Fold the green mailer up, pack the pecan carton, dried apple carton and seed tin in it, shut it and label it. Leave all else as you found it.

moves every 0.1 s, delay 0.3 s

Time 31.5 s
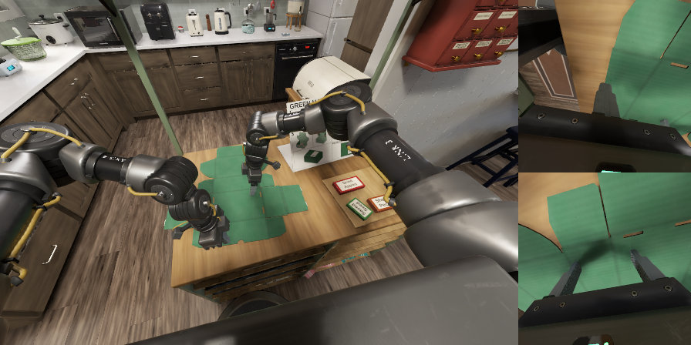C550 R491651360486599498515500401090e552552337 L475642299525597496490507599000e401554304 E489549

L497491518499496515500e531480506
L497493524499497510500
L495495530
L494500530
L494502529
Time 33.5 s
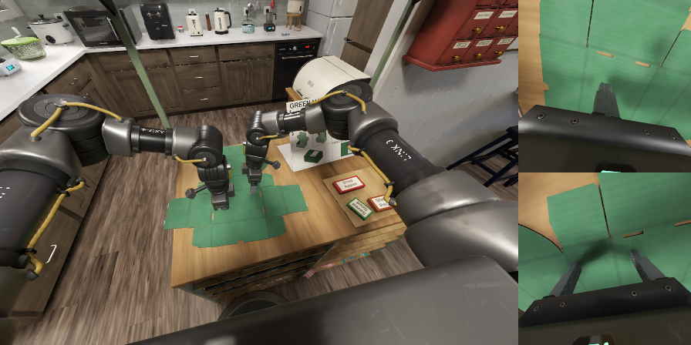C550 R492650360486599498515500401090e553552337 L470643328500600500483500599000e418545309 E489549

L504503457501500501510e501506501
L497515460505500501509e501513501
L488524464509500502515e501518501
L481526470510500502500e503513502
L477524475509500502500e500511501
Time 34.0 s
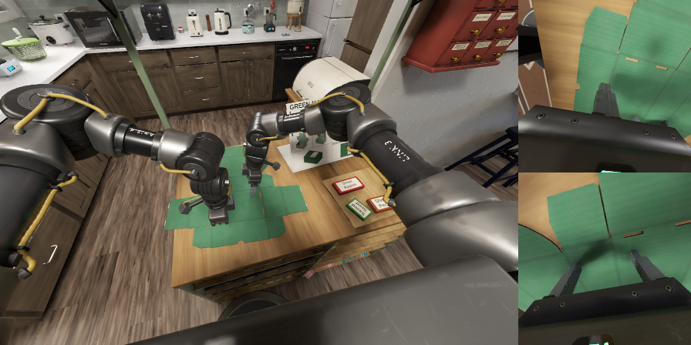C550 R492651360486599498515500401090e552552337 L472637311500600501483499599000e418542309 E489549

L471518485506500501500e480512497
L469514492e462512493
L478506498e465505493
L492503498e478505495
Le487503497
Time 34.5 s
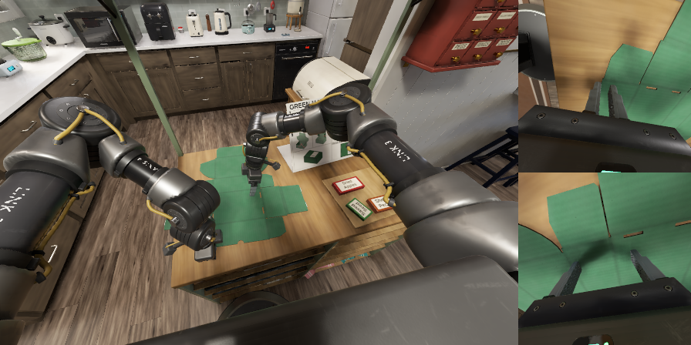C550 R491651361486599498515500401090e552552337 L461648297498599517483483597015e420548310 E489549

hold
L503501499499500501495
L513501497493497500500
L525501496488495498492
L532500495485494498500
